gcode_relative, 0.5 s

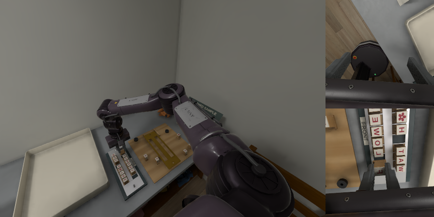R 574 -238 82, 0 0 -100, 20 98 0, 19. L 444 267 292, 0 0 -100, 67 -75 0, 110. Base. Camera 115 -66 671, 54 -61 -58, -75 -66 0

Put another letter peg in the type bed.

T1 G91 G1 X-0.8 Y-0.2 Z-21.8 A0.0 B0.0 C-0.5 S0.0
